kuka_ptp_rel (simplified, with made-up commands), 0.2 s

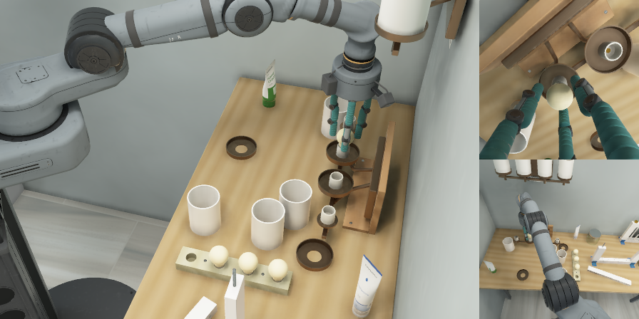R joints -9 24 71 39 -24 83 173, 709 -113 122, 0 0 -100, -53 -85 1, 50. Torso joints 801. Camera 120 -940 1010, 26 67 -70, 93 -37 0

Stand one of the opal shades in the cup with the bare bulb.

PTP_REL {A1 1.15, A2 -1.68, A3 -2.34, A4 0.01, A5 -1.09, A6 2.93, A7 -2.54}
